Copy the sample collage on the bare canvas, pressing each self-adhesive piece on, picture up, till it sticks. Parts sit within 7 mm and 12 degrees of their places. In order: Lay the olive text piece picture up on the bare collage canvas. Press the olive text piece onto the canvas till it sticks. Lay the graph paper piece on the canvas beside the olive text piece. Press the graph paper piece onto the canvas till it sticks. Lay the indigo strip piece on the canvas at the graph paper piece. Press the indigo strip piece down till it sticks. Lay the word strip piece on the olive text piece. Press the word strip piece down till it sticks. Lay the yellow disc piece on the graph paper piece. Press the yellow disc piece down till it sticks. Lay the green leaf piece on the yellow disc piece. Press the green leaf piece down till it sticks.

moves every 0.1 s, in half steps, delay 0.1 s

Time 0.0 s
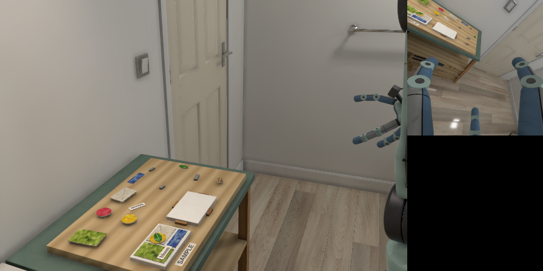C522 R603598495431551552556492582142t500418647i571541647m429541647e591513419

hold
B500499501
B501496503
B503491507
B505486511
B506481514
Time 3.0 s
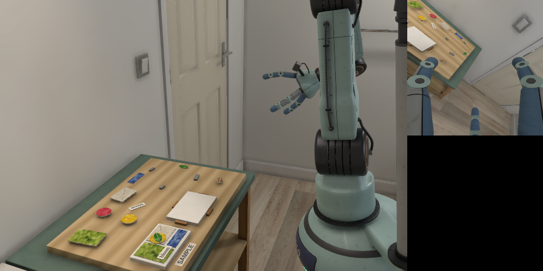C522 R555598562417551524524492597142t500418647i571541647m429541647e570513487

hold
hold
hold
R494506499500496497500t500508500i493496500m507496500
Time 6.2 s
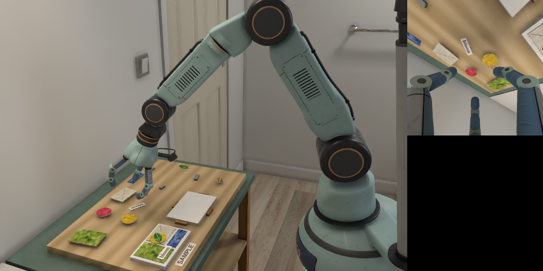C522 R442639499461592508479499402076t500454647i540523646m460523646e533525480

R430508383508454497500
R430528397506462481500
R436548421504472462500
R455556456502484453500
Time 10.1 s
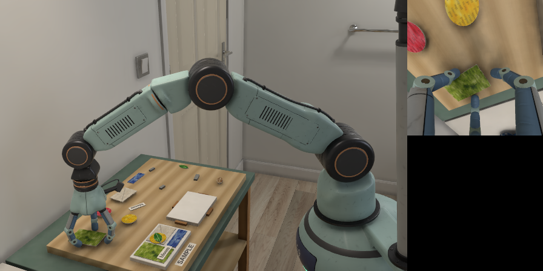C522 R421661470500600500517501402061t500462647i533519647m466519647e499559472

Rt500503499i497499499m505497499
Rt500503498m504496498
Rt500507498i495497498m507494498
Ri496497499m507496499
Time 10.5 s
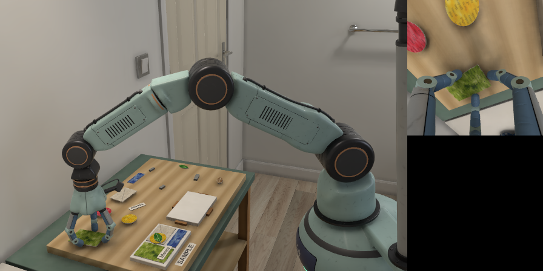C522 R421661470500600501517501402055t500464647i529517646m468519647e499559472

hold
hold
Rm504496499
hold
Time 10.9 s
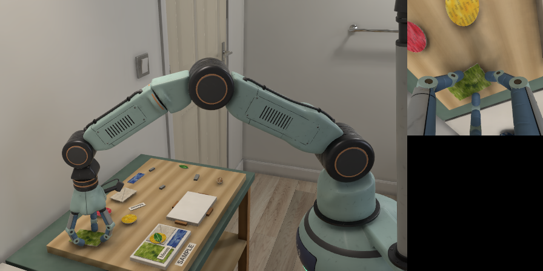C522 R421660470500600501517501402048t500467646i525514645m471519646e499559472

hold
R500496500
R502488499499500498500
R503476500
R507468502
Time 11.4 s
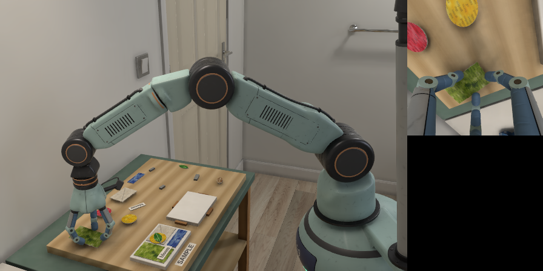C522 R421659470500600500517500402048t500467646i525514645m472518646e500558472

R523464510
R543466518500502500500
R566472525
R587482532500504500500
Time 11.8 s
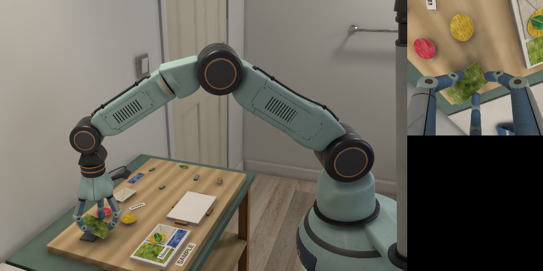C522 R428651473500600500516500401048t500467646i525514645m472518646e505551473

R599490538
R606498541499504498500
R607500542499504498500
R607500542500504497500
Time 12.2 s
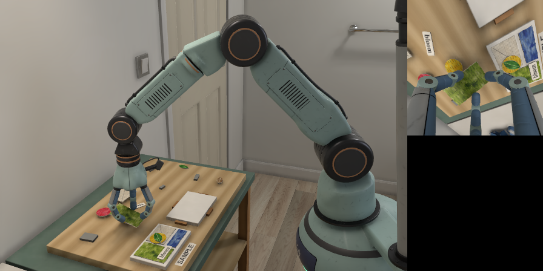C522 R446650480499600499514500401047t500467646i525514645m472518646e518536476

R608502541502504499500
R607504540502504499500
R599510538500504497500
R582516533
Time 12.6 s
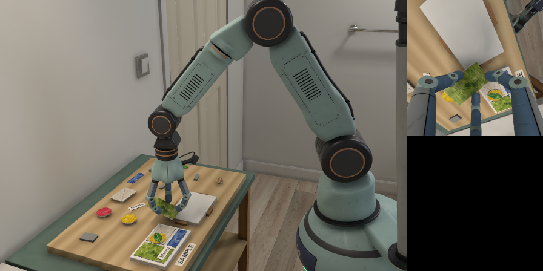C522 R473650489499600500511500401047t500467646i525514645m472518646e532526478

R562518526502502499500
R542518516502502499500
R523516508
R507512502
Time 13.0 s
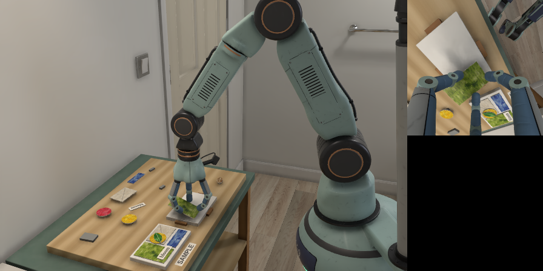C522 R485654494500600500509500400047t500467646i525514645m472518646e538523480

hold
hold
R500500500
hold
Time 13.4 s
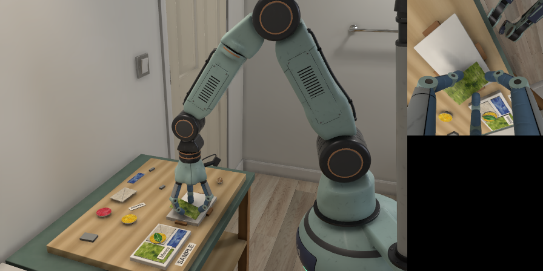C522 R485655494500600500509500400047t500467646i525514645m472518646e537523480

hold
R499504498500498500500
R497506500500496500500
R497508500
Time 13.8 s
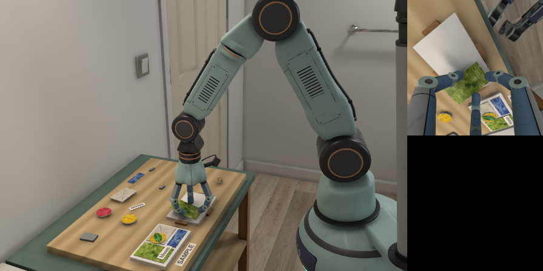C522 R485655494500600500510500400047t500467646i525514645m472518646e536523480

R500510500
R502512499
R500512500
R500512500
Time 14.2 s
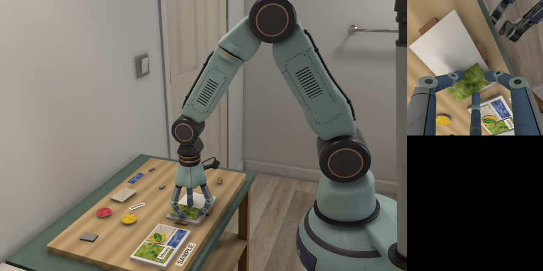C522 R485658494500600500511500401048t500467646i525514645m472519646e535524480

R500512500
R500500500
hold
hold
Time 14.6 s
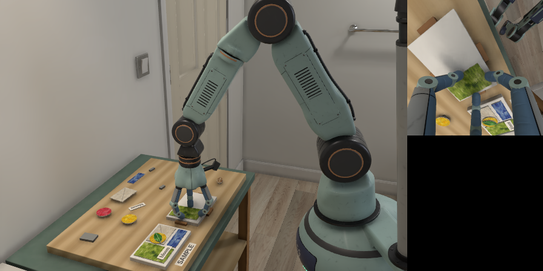C522 R485658494500600500511500401048t500467646i525514645m472519646e534524480

R500500500
hold
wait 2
R500500500498500501500t500499500i503502501m500497499
R500498500t500493501i509505502m494501500
